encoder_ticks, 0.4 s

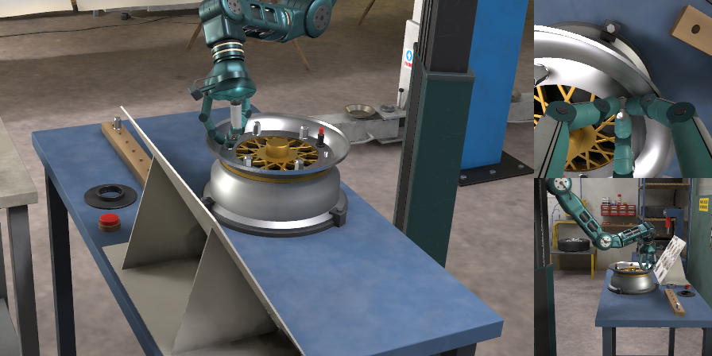R joints -51 32 76 33 -87 125, 353 427 127, 1 -1 -100, 35 -94 1, 8, tips 0 -13 150, 10 6 149, -11 7 151. Torso joints 824. Base. Camera 265 2001 813, 1 -90 -44, -100 -3 4
1470,2413,2918,2425,1058,3468,8,0,-13,150,10,6,149,-11,7,151,824,0,0,2048

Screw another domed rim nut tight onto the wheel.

1434,2355,3019,2231,1190,3835,24,0,12,133,-21,-12,121,23,-13,119,824,0,0,2048
